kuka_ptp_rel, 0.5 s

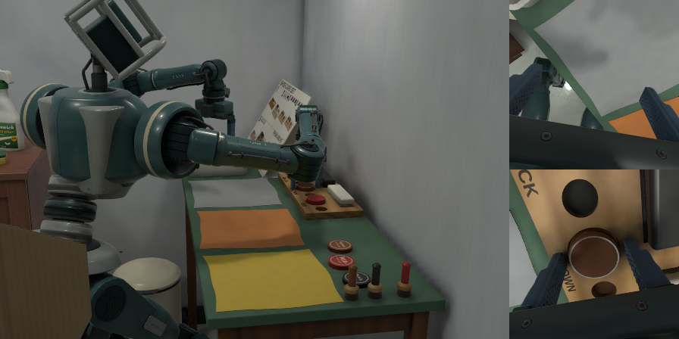R joints 72 45 -64 82 75 -101 -13, 534 -295 33, 0 -1 -100, 71 -71 1, 66. L joints 98 6 -80 87 -82 102 -97, 414 -45 155, 0 0 -100, 0 -100 0, 110. Torso joints 257. Base. Camera -925 -1114 584, 79 54 -29, 57 -82 1

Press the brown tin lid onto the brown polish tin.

R: PTP_REL {A1 2.36, A2 1.48, A3 1.61, A4 1.94, A5 1.82, A6 -3.75, A7 0.48}
L: PTP_REL {A1 0.01, A2 -0.05, A3 -0.01, A4 -0.03, A5 0.00, A6 0.01, A7 0.02}
